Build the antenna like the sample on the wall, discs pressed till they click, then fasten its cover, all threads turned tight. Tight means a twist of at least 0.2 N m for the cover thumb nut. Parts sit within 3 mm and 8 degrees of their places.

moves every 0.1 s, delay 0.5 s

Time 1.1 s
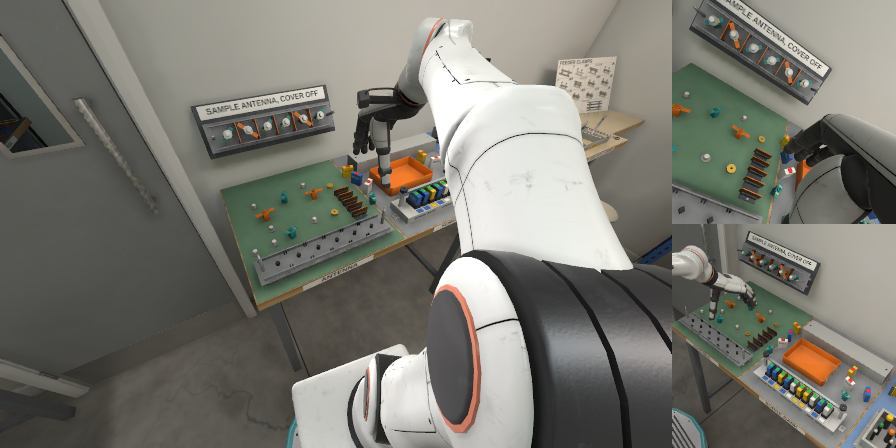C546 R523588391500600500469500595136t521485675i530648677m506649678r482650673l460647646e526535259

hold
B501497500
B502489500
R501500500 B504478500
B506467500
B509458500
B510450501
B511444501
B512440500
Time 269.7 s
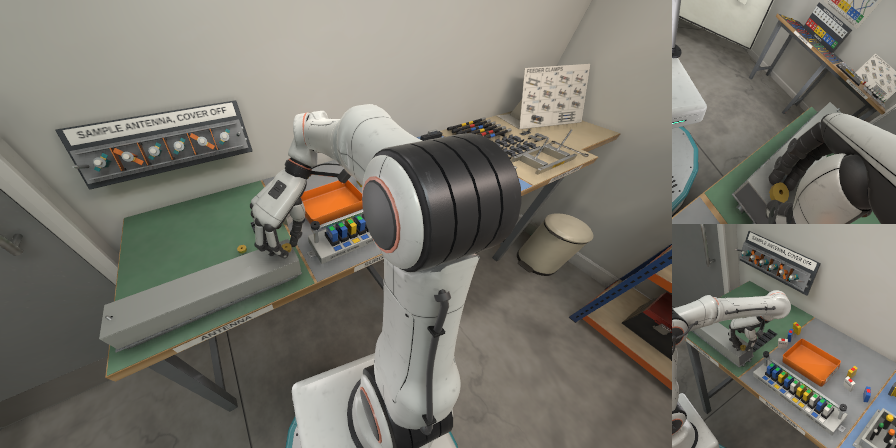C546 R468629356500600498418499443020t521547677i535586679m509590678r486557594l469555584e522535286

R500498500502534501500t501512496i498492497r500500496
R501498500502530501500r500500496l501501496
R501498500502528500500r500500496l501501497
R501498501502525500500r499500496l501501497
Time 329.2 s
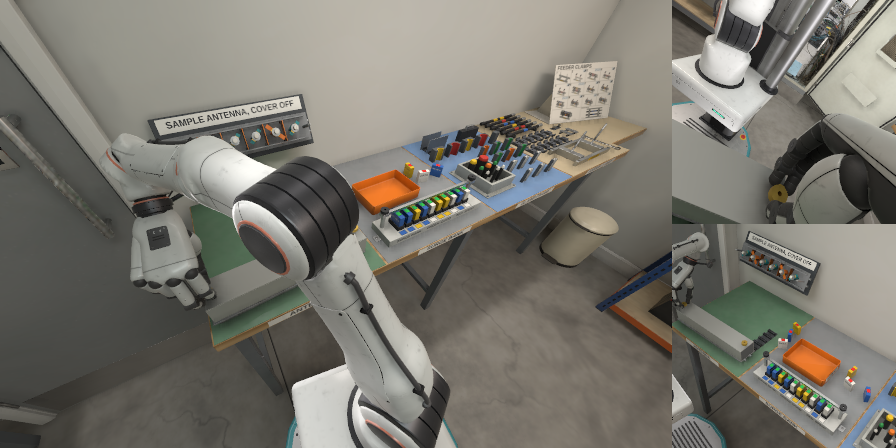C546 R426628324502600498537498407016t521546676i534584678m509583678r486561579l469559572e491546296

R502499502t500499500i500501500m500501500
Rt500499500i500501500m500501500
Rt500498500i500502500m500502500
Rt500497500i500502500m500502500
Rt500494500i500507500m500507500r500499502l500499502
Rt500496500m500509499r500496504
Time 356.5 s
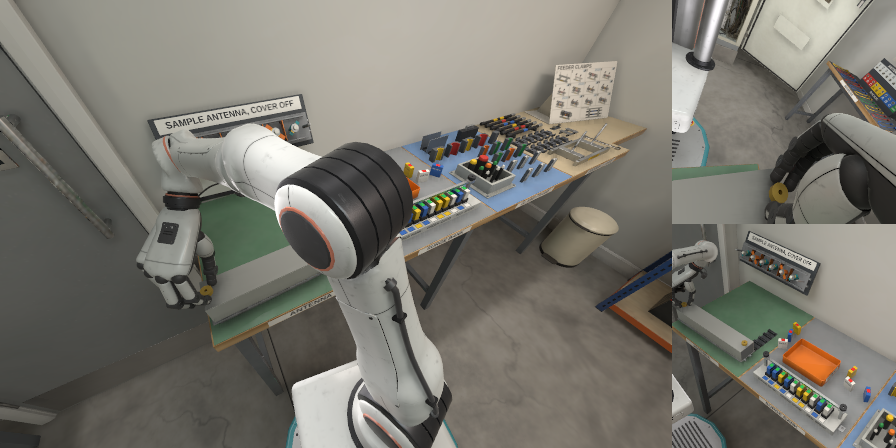C546 R426629324500600498482498402021t522545677i534587678m509588678r486557594l470556585e502540293

R502499499501549502500t502511497i499494499r500500496l501500496
R502499499501547502500i499494498r500500496l501501496
R502498499501543502500r500500496l501501496
R502498499501538502500r500500496
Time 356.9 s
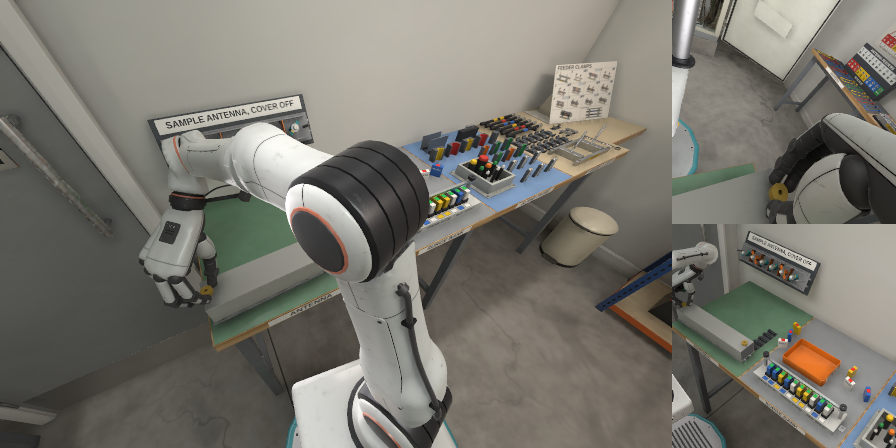C546 R426629324501600498453499412018t521547677i534585678m509587678r486557594l470556584e508538289

R502498499502535501500r500501496l500501497
R502499499502532501500r500501496l500501497
R502499499501528501500
R502498500501525501500r499501496l500501497
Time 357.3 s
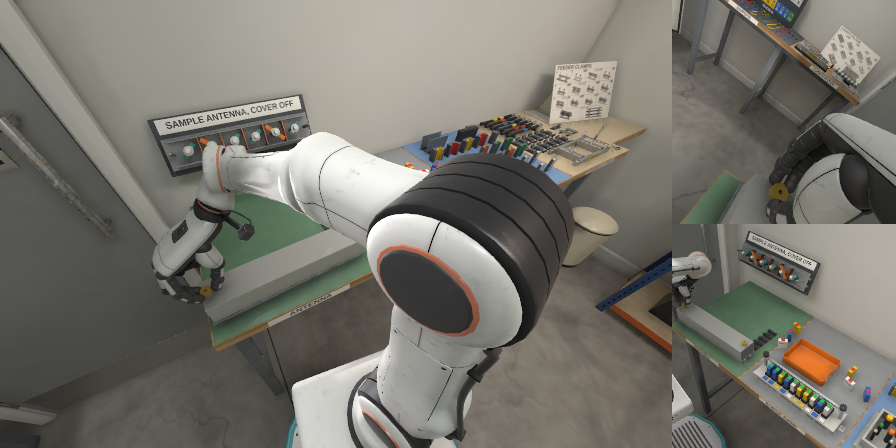C546 R426629324500600497407499463016t521548676i534584678m509586678r486557588l470557579e525534274

R501499500501522501500
R501498500502520500500
R501498500501519500500r500502499l500501499
R501499500501519500500
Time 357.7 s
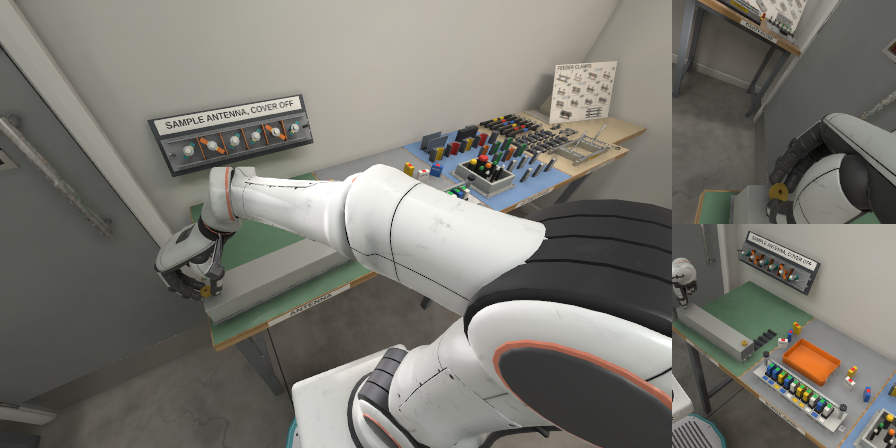C546 R426629324499600498401499511016t521548676i534585678m509586678r486558583l470558575e536535264

R501498500501519500500
R501498500501519500500r499502499
R501499500500520500500
R501499500500521500500
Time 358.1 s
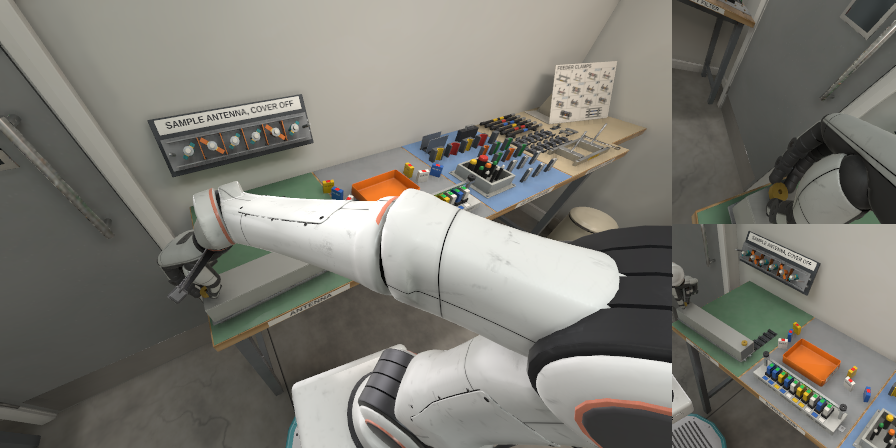C546 R426629324498600499409499542016t522548676i534585678m509586678r486559580l469559573e543536261

R501498500500523500500
R501498500500527500500
R501498500501531500500
R500498501501536499500
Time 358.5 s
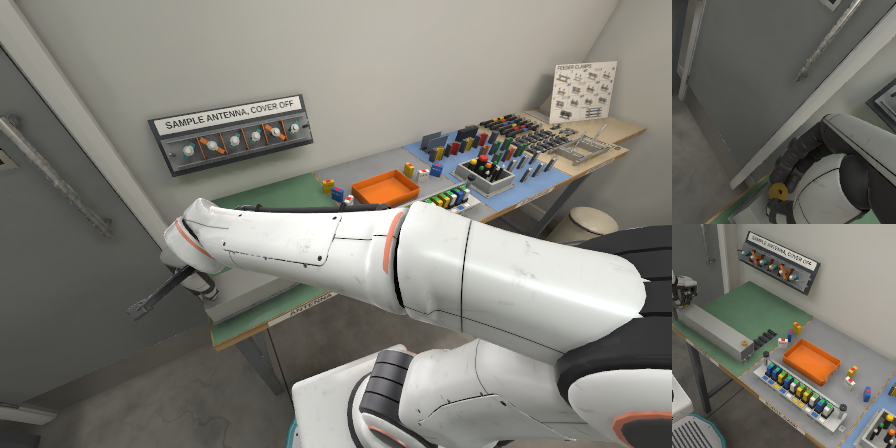C546 R426629324498600500425499567016t522548676i534585678m509586678r485561580l469560572e545536263

R500499501500543499500
R500499501500548499500
R500499501500550499500
R500499501499551499500
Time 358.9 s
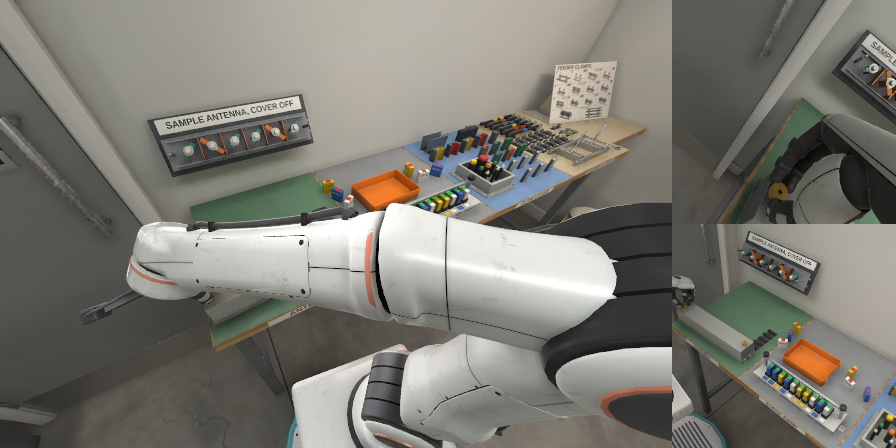C546 R426629324498600500452499588016t522548676i534585678m509586678r485561579l469560572e543535266

R501499501499552499500
R501499502499551499500
R501499502499551499500
R501499502498552499500
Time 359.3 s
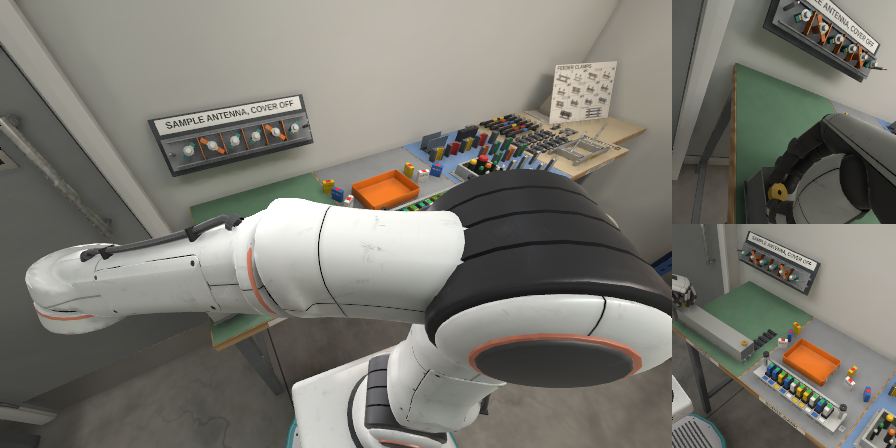C546 R426629324499600502518498598017t522547676i534585678m509585678r485561579l469560572e526534271

R501500502498552500500
R502500502498552500500
R502499502498551500500
R502500502498550501500
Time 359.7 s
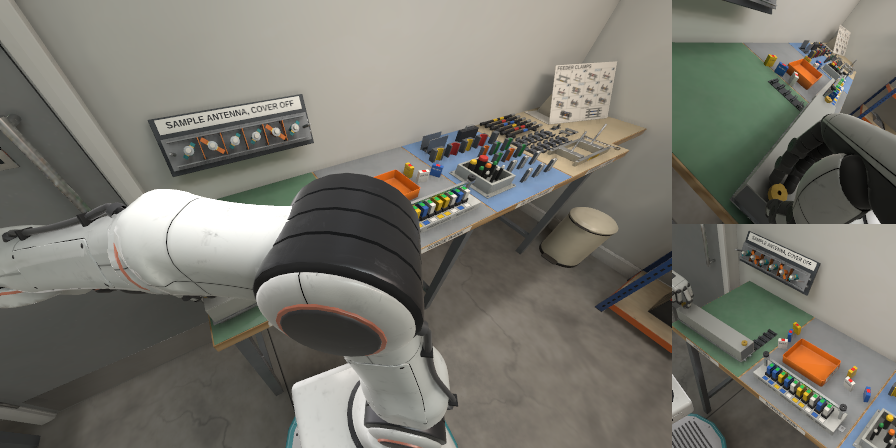C546 R426629324501600503587498549017t522547677i534584678m509585678r485561579l469560572e497540278

R503500501499548501500
R503499501499547501500
R503499501499545502500
R503499501499538502500
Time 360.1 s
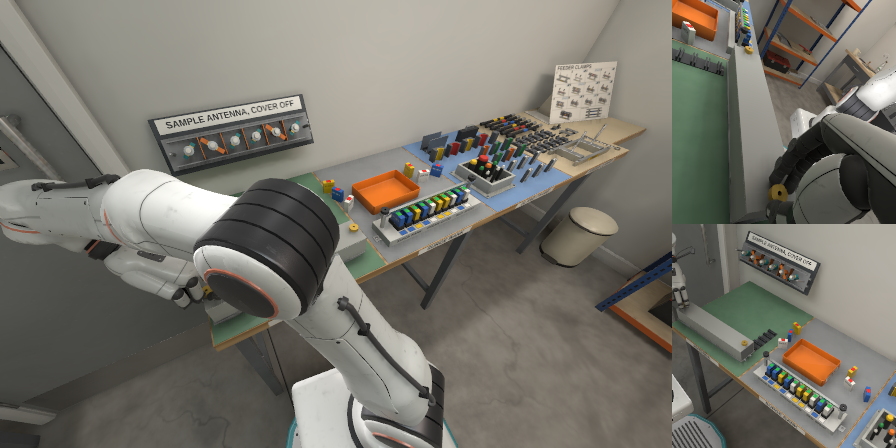C546 R426629324502600502598498481017t521547677i534584677m509585678r485561579l469560572e486545286

R502499501499521502500
R502499501499507503500t505512497i499497499
hold
hold
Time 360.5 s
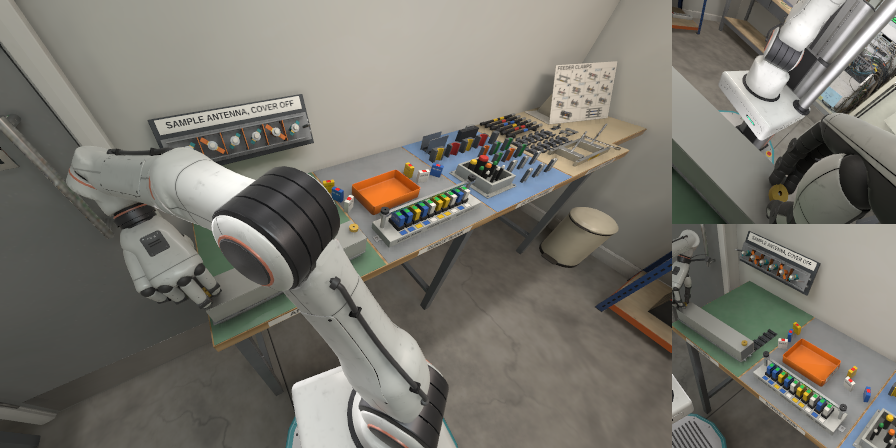C546 R426629324504600500560498420016t520547677i534583677m509585678r485561579l469560572e486548294

hold
hold
hold
hold
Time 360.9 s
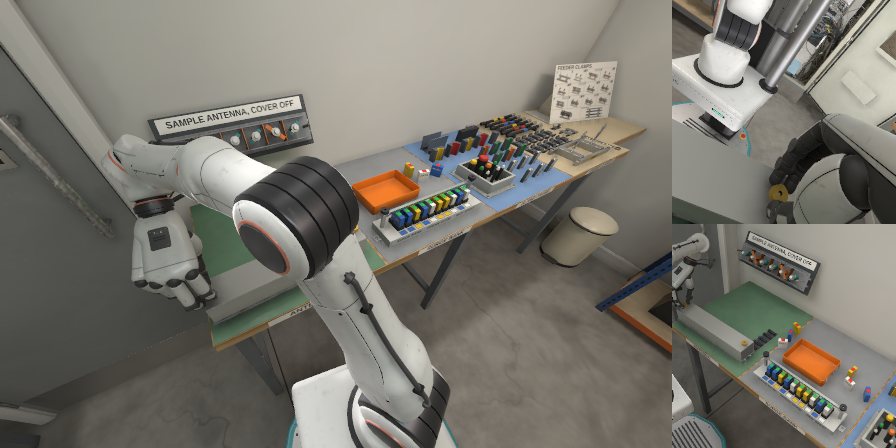C546 R426629324502600499536498407017t521547677i534584677m509585678r485561579l469560572e491546296

Rt503511497m500496498
Rt502505499i500498500m500498500
Rt500499500i500501500m500501500
Rt500499500i500501500
Rt500499500i500502500m500502500
Rt500498500i500503500m500503500
Rt500496500i500504500m500504500
Rt501495500i500506500m500507500r500497504l501497504
Ri500505500m500505500r500498505l500498504
Rr500497509l500499506
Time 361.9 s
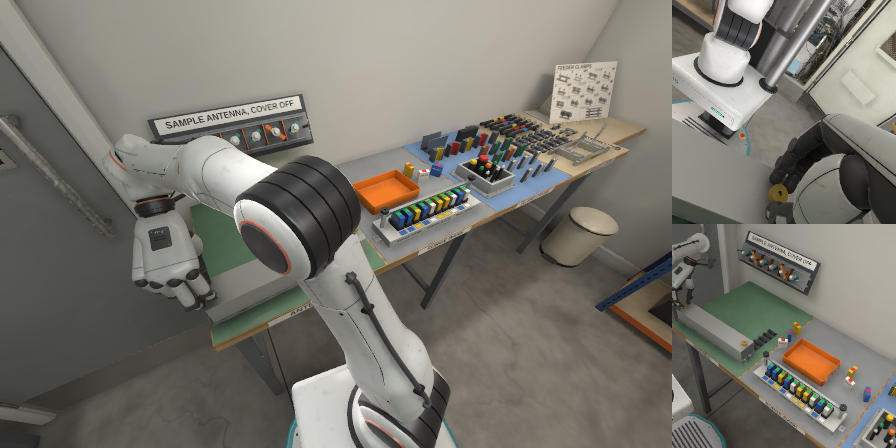C546 R426629324502600499536498407020t521545677i534585678m509586678r485561579l469560572e491546296

Rr500500506l501499503
Ri500501500r500499503l502497505
R501498500500499500500r500500503l501498505
R501497499500487500500r500500503l501499504
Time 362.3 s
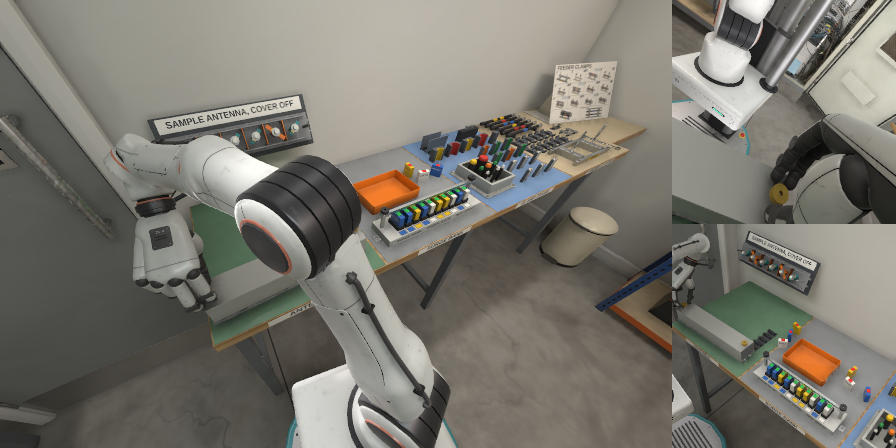C546 R426629324501600499536498407030t521541677i534591678m509593678r485559582l469558574e491546296

R500497499500470500500r500500503
R499497499500459499500r500500503l500500502
R499497499501456499500r500499502l500500501
R500497498501454499500
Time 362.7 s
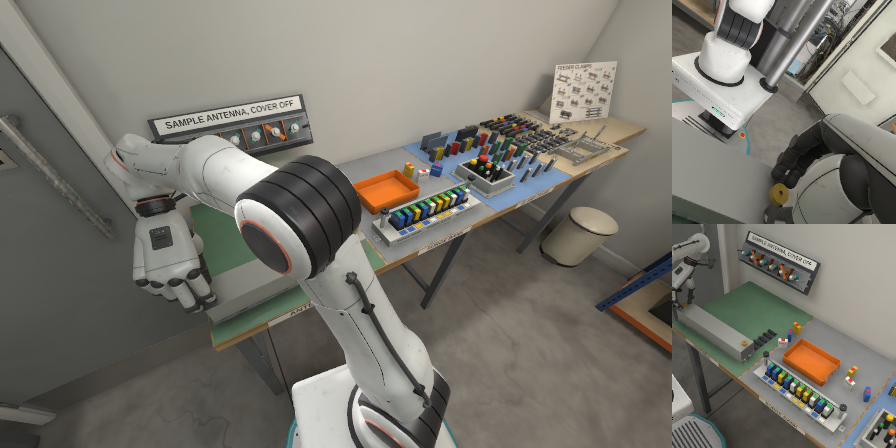C546 R426629325501600499537498407033t521540677i534593678m509594678r486558589l470555581e491546296

R501497498501452499500
R501497498501450499500
R501497498501448499500
R501498498501447499500
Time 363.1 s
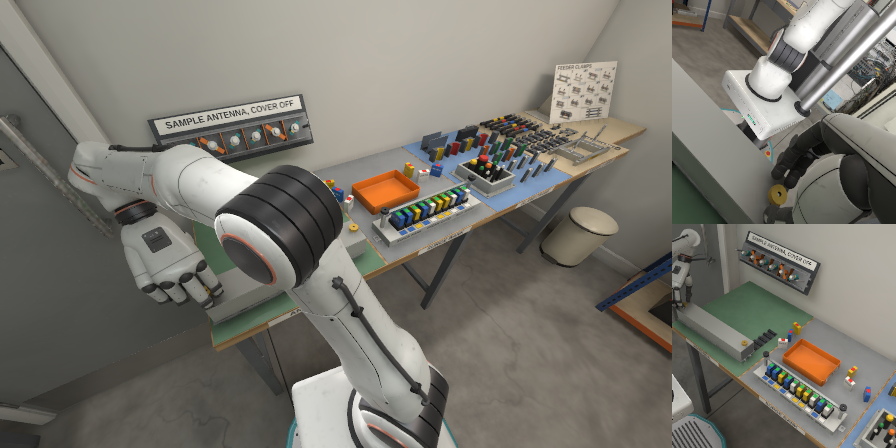C546 R426628325501600499580499441033t521540677i534593678m509594678r486557593l469555584e486547293

R501498498501447499500
R502498498501449500500
R502499499501448500500
R502499499501448500500
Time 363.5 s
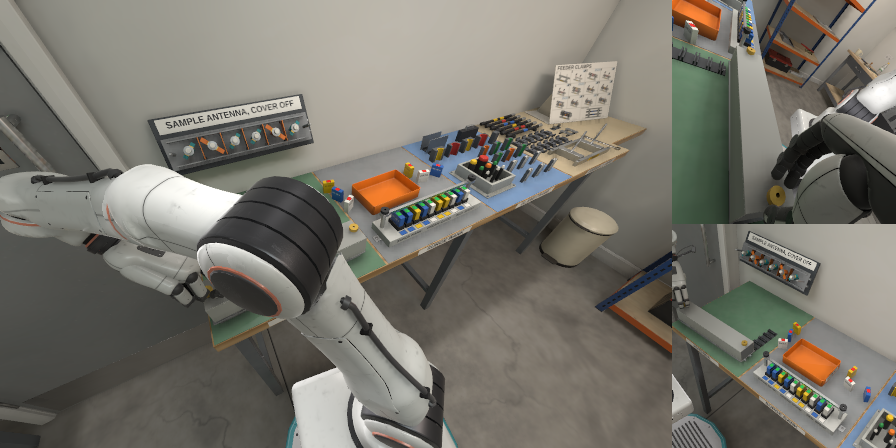C546 R425627324501600500599499512033t521540677i534593678m509594678r486557594l469555584e489543283

R501499499501449501500
R502498499501449501500
R503498499501450501500
R502499499500453501500
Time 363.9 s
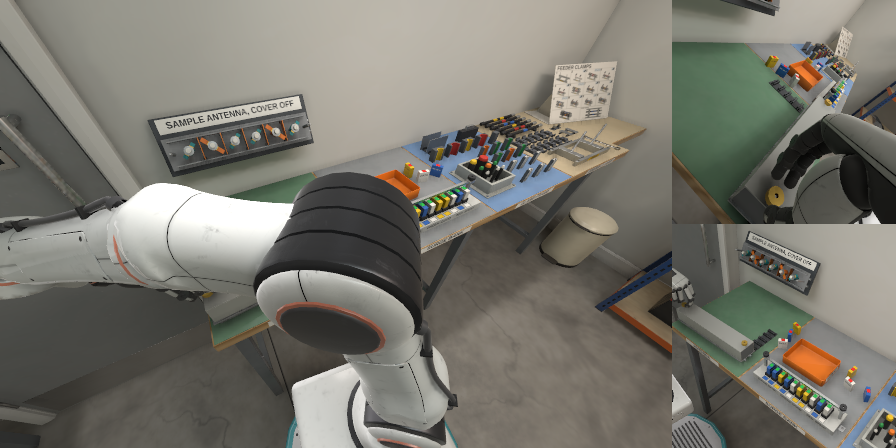C546 R426627324501600501568499573033t521540677i534593678m509594678r486557594l469555584e502538276

R502499499500460502500
R502499500500466502500
R502499500500470502500
R502498501500475502500
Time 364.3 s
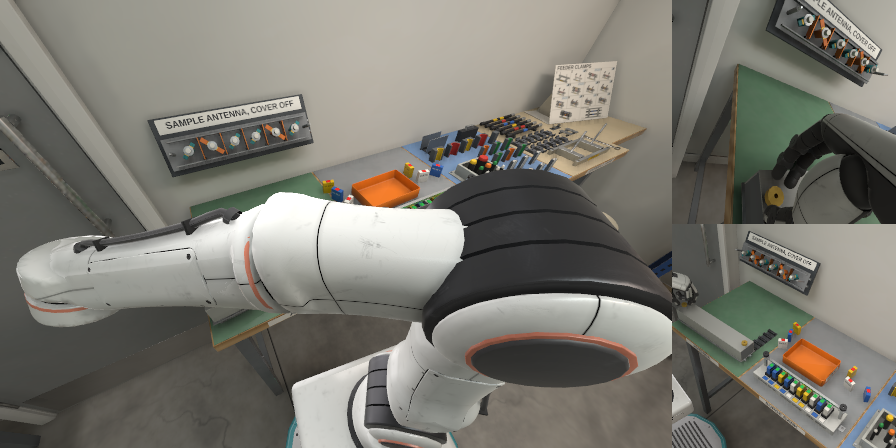C546 R426627324501600501496499600033t521540677i534593678m509594678r486557594l469555584e526534271

R502498501500478501500
R501499501500479501500
R501500501500480501500
R501499501500481501500
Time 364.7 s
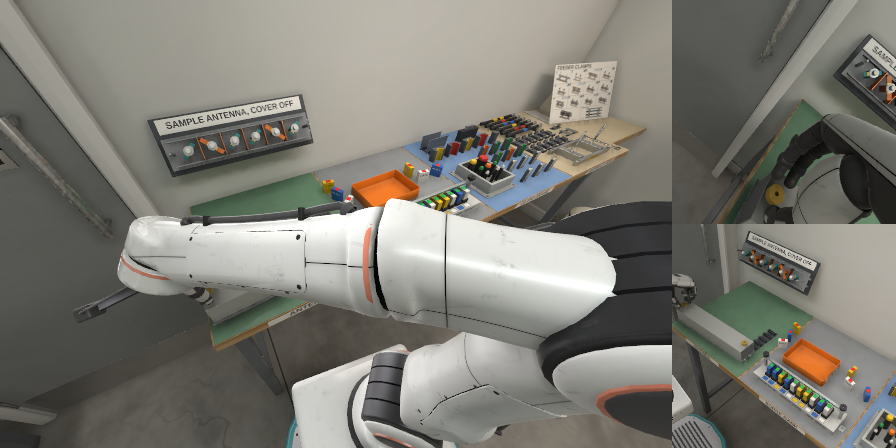C546 R426627324500600501437499577033t521540677i534593678m509594678r486557594l469555584e544536264

R501499501499481501500
R501499501499481501500
R500499501499480501500
R500499501499479501500
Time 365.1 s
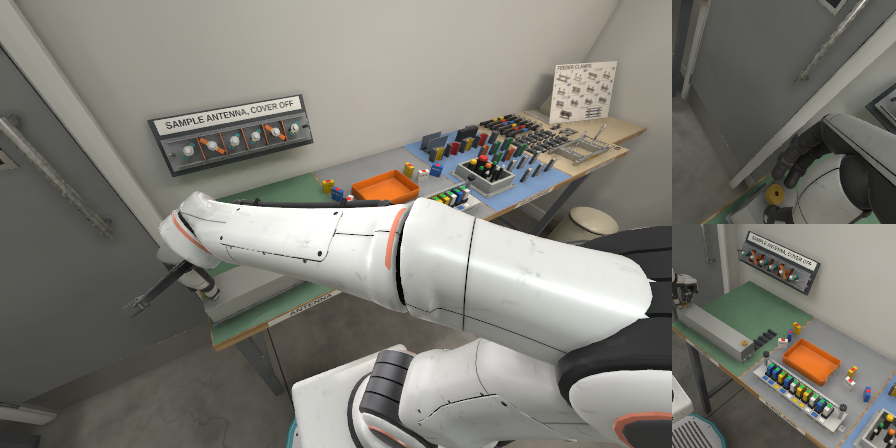C546 R426627324499600501415499553033t521540677i534593678m509594678r486557594l469555584e545536261

R501500501499478501500
R501500501499475500500
R501500500499471500500
R500500501499469500500
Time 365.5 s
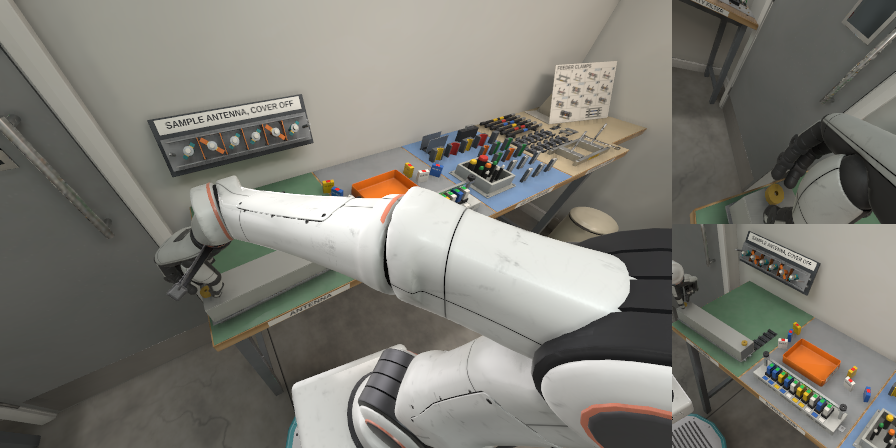C546 R426626324499600500403499525033t521540677i534593678m509594678r486557594l469555584e540535261

R500501501499464500500
R500503501499460499500
R500504501499457499500
R500504501499453499500
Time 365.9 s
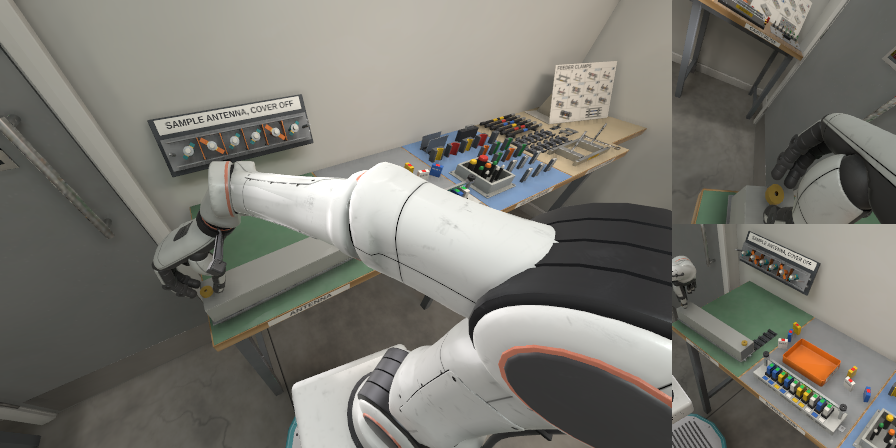C546 R426626324498600500401498486033t521540677i534593678m509594678r486557594l469555584e532534267

R500504501499452498500
R500503500499455497500
R500502500498471498500
R501501500499489498500
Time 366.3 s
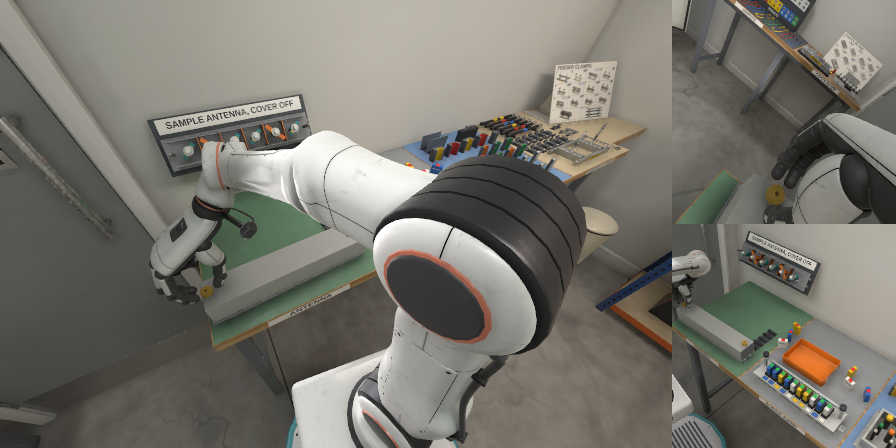C546 R426627324498600500427498432033t521540677i534593678m509594678r486557594l469555584e518535280

hold
hold
R501499499499500499500t500502500m500498500
Rt500506500i500496500m500495500
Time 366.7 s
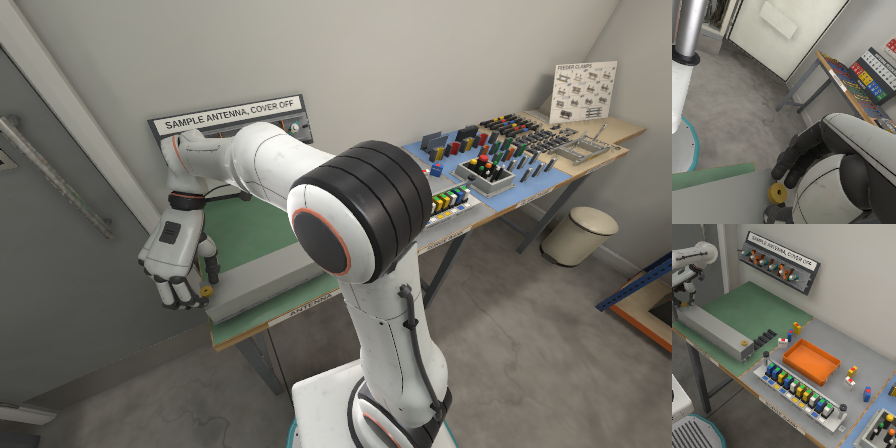C546 R426629325499600498480498402033t521540677i534593678m509594678r486557594l469555584e503540292

Rm500495500
Rt500505500i500496500m500495500
Rt500505500i500496500m500495500
R501499500500504501500t500505500m500495500
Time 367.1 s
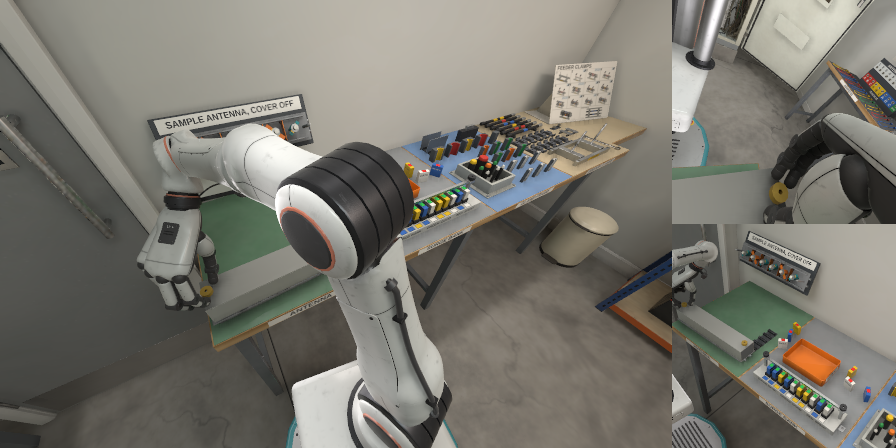C546 R426629325501600498482498402032t521540677i534593678m509594678r486557594l469555584e502541293

R502500500500522501500t500500499i500496500m500500499
R503500499500540500500i500496500
R503499499500548500500t500504499i499500500m500497499
R502499499501550501500t501509499i499500500m500494499r500500498l501501498
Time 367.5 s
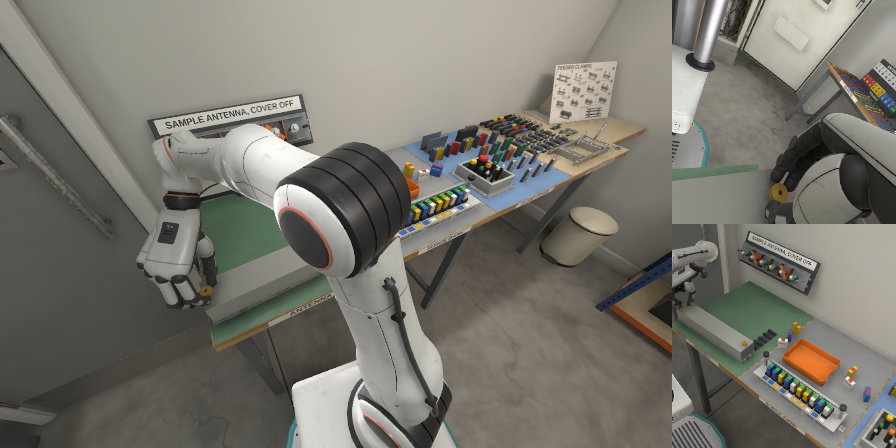C546 R426629324501600498482498402021t522546677i534588678m509588678r486557594l469555584e502541293

R502499499502547502500t502514497i499498499m500492498r500500496l501501496
R502499499502543502500i499496499r500500496
R502499499501538502500i499495498r500500496l501501496
R501499499501533502500r500500496l501501497
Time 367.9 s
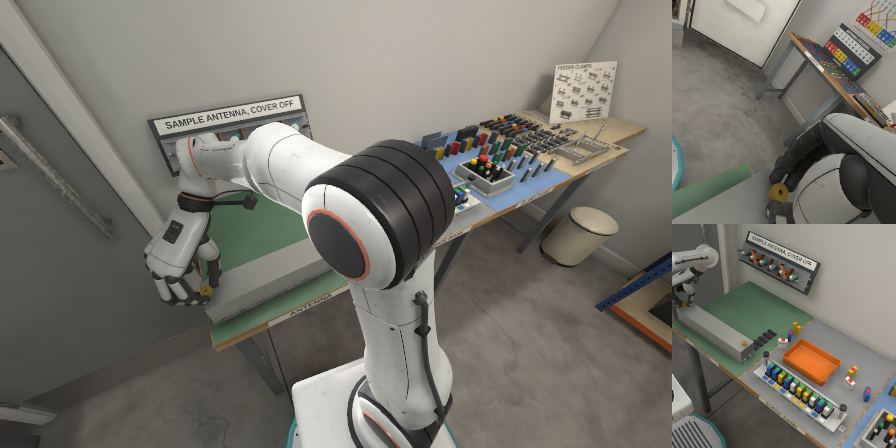C546 R426629324501600497444498417020t521546676i534585678m509588678r486557594l469555584e509538289

R501499499502530501500t500512497r500501496l501501497
R501499499502527501500r500501496l500501497
R501499500501524501500
R501499500501521501500r500501496l500501497
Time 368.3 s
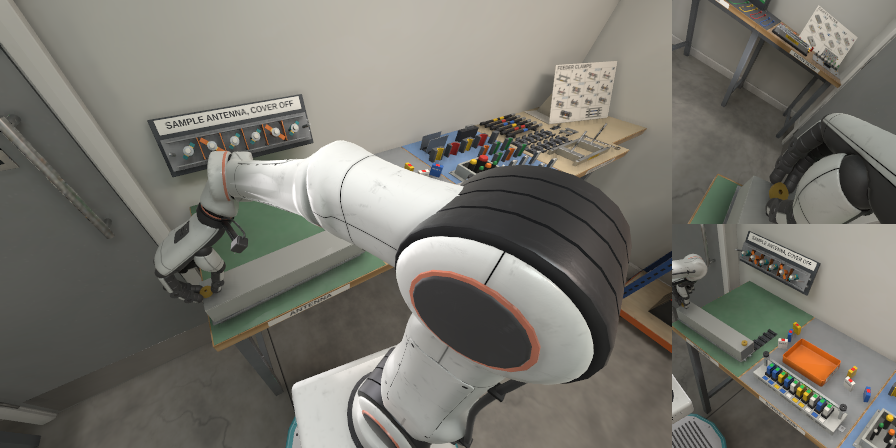C546 R426629324500600498402499478017t522548677i534586678m509586678r486557589l470556580e529534270

R501499500501520501500
R501499500501519501500t501511497r500501497l500501497
R501499500501518500500r499502498
R501499500501518500500
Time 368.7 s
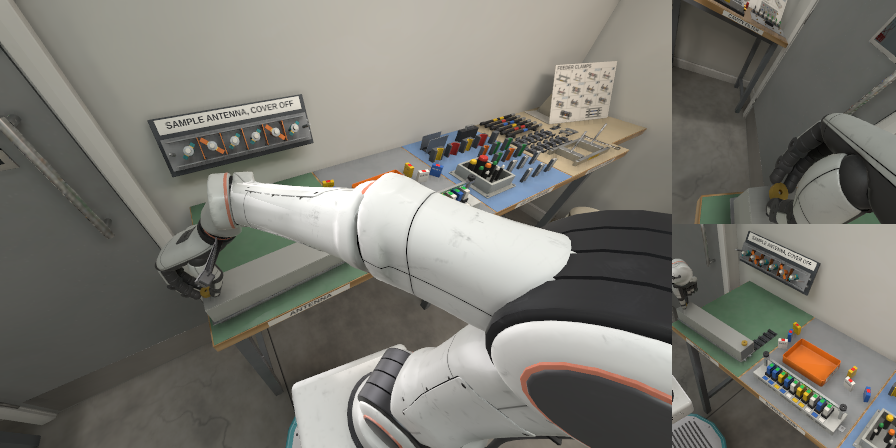C546 R426629324499600499402499520017t522549677i534586678m509587678r486558584l470558576e538535262

R500499500500519500500
R500499500500519500500r500502499
R501499500501521500500
R501499501501523500500
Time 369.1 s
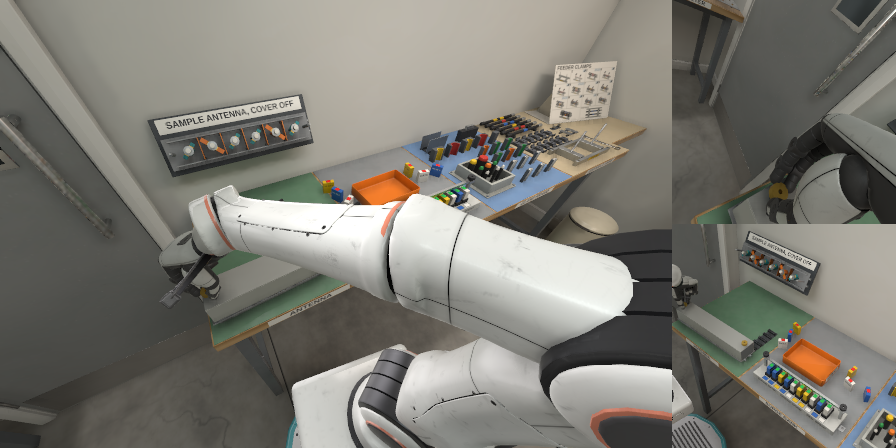C546 R426629324498600500412498547017t522549677i534587678m509587678r486559581l469559573e544536261

R500499501500525500500
R500499501500530500500
R500499501501536500500
R500499501501541499500
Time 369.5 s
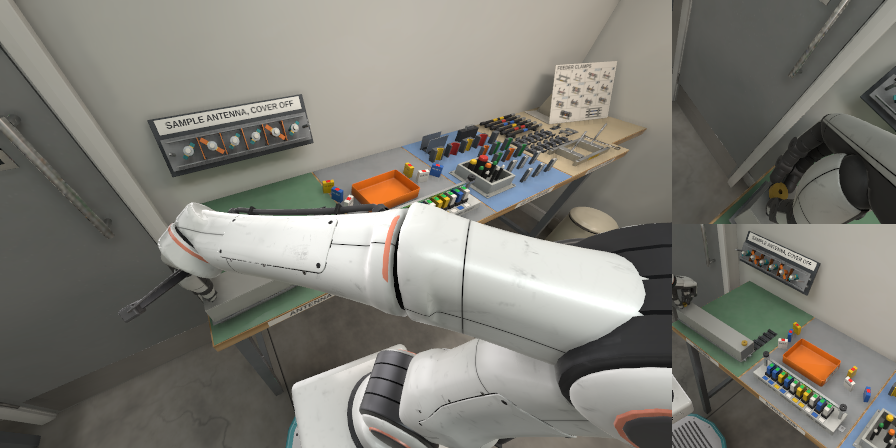C546 R426629324498600500430498572017t522549677i534587678m509587679r486561580l469559572e545536263

R500499501500546499500
R500499501500542499500
R501499501500524499500
hold
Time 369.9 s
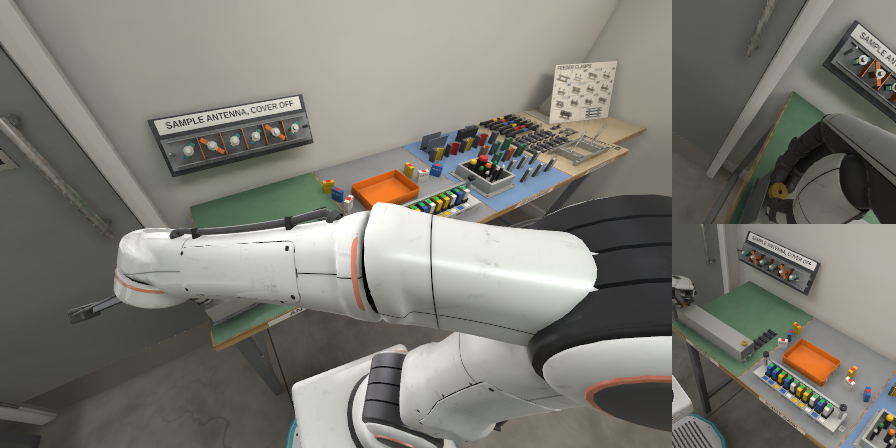C546 R426629324498600501469498595017t522548677i534586678m509586678r486561580l469559572e538534268

hold
Rt500511497i499496499m499495498
Rt500505499i500498500m500498499
Rt500499500i500501500m501500500
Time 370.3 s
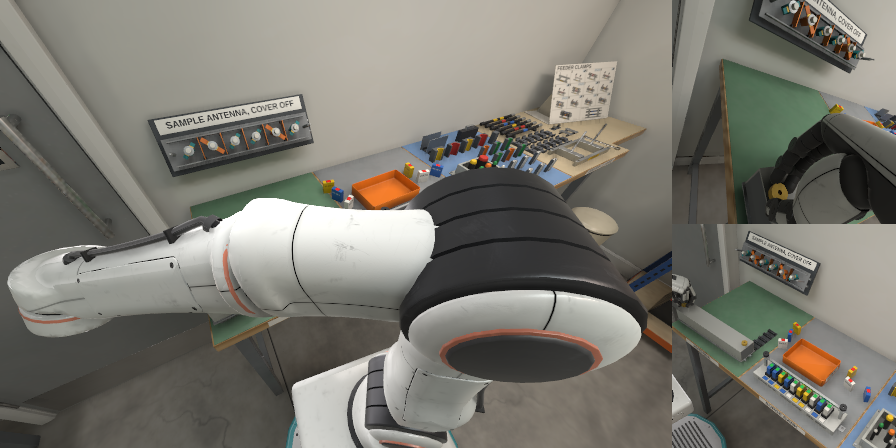C546 R426629324499600503522497597017t522548677i534586678m509586678r486561580l469559572e523534272

Rt500499500m500501500
Rt500499500i500502500m500502500
Rt500499500i500503500m500503500
Rt500497500i500504500m500504500
Rt499493499i500506500m500506500r500497504l501498505
R501499500t499494499i500504500r500498504l500498505
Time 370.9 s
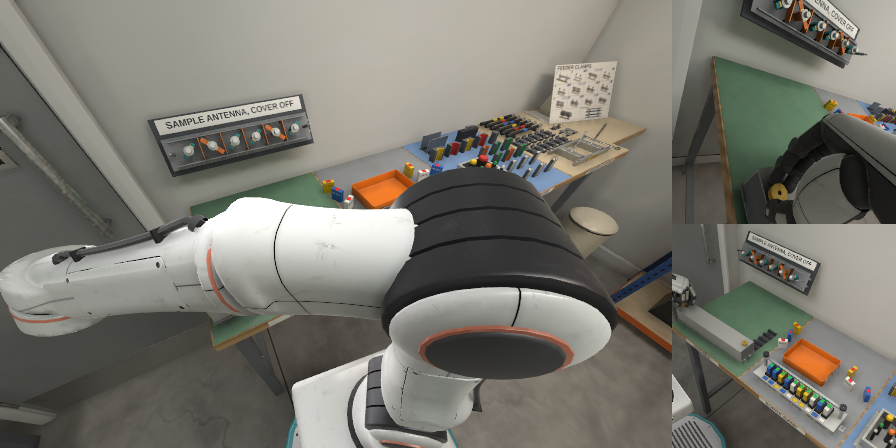C546 R426629324500600503524497597020t522545677i534587678m509587679r486561580l469559572e520534272

Rt499497499i500502500r500497509l501498508
Rr500499506
Rt500501500m500500499r500499503l500500504
R501499500r500500503l500500502
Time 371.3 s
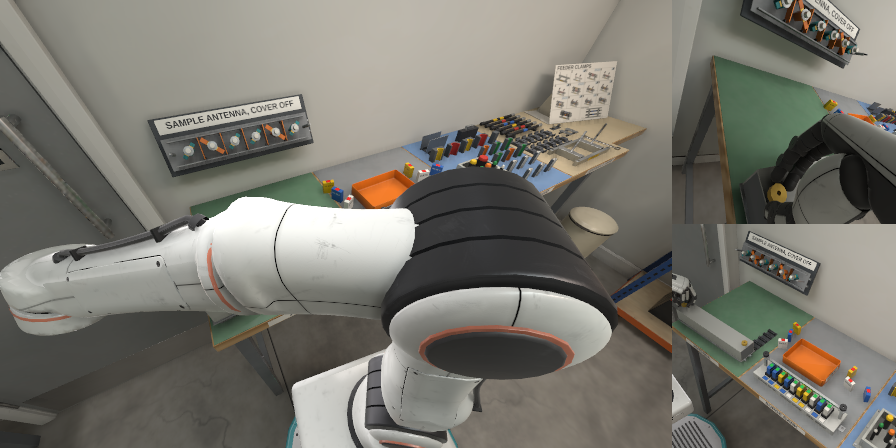C546 R426629324500600503524498597028t522542677i534591678m509591678r486560581l469558573e520534272

R501498500500489500500l500500502
R501497499500474500500r500500503l501500502
R502498499500464500500r500500503
R502499499500460500500l501499501
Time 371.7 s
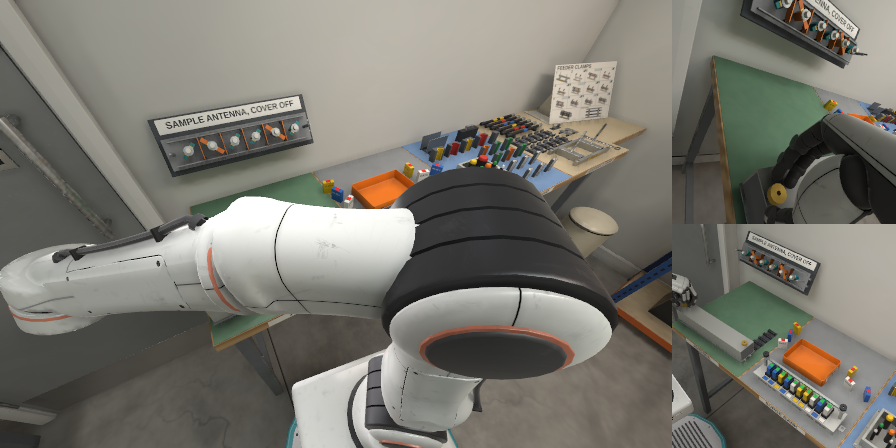C546 R426629324500600502524498597034t521539676i534593678m509594678r486558589l470556581e520534272

R502500500500461501500
R502501500500465501500l500499501
R502501500500477501500
R502499501500490502500
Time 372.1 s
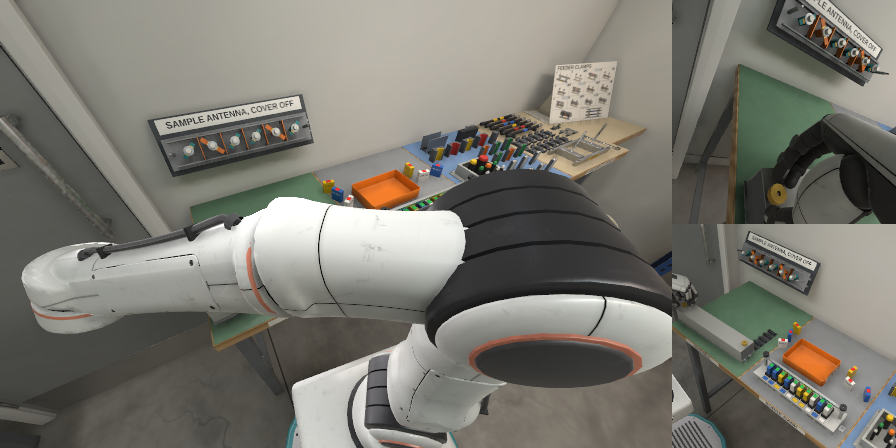C546 R426628324500600502491498600033t521540676i534593678m509594677r486558592l470556584e531534270

R501499501
hold
hold
hold
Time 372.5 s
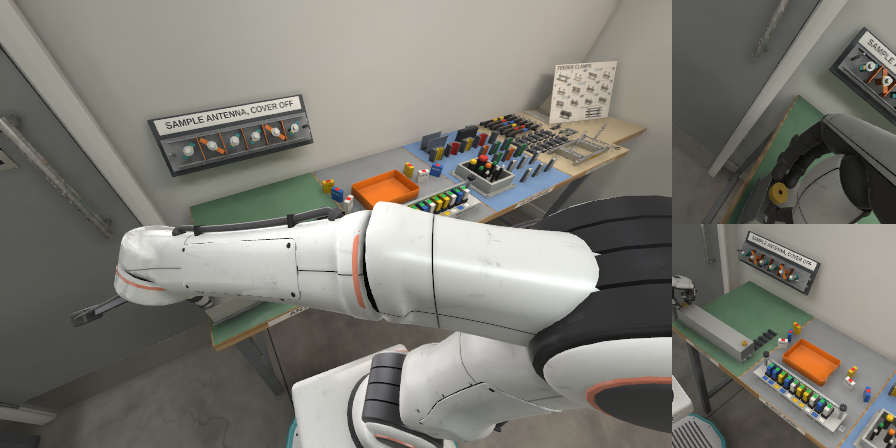C546 R426629323500600501447499585033t521540676i534593678m509594677r486557594l470555585e541535267

R501500499500501500500t500503500i500497500m500497500
R501500499501501499500t500509500i500491500m500491500
Rt500503500i500499500m500499500
R501500500t501514496i499495498m499495498r500500497l501501497
Rt502524491i498490496m499489495r500500496l501501496
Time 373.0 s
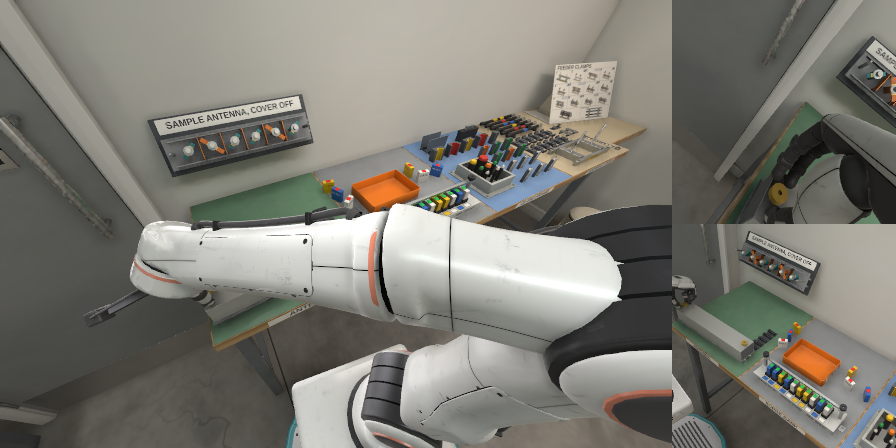C546 R426629324498600501443498582033t521540676i534593678m509594677r486558594l469555585e543535265

Rt503532487i497485495m499484493r500500496
Rt502524491i498488496m500489495r500500496l501501496
R501498500500502500500t503525491i498488496m500488495r500500496
R501498500500510500500i498487496r500501496l501501497
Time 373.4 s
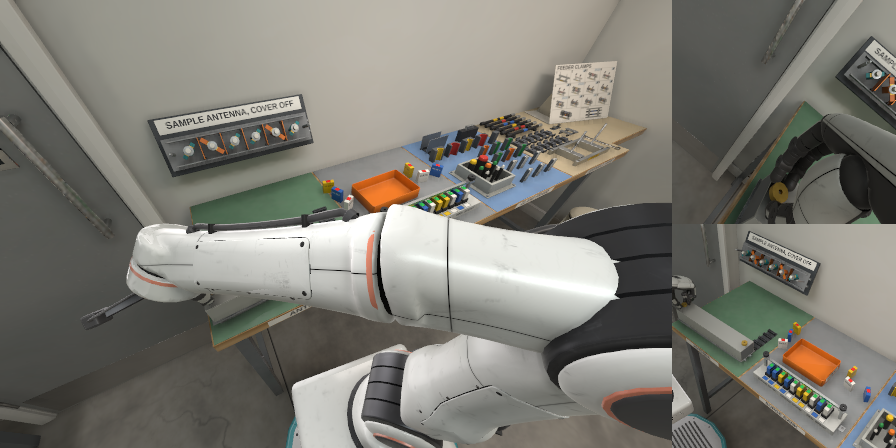C546 R426629323499600502444498583023t521545676i534589678m509590678r486558594l469555585e543535266

R500499500500519500500t503526490m499487495r500501496l500501497
R500499500500523500500t503528489i498485495m499486494r499501496l500501497
R500499500500523500500t503529488m499485494r499501496l500501497
R501499501500523500500t503530488i497484495m500484494r499501496l500501497
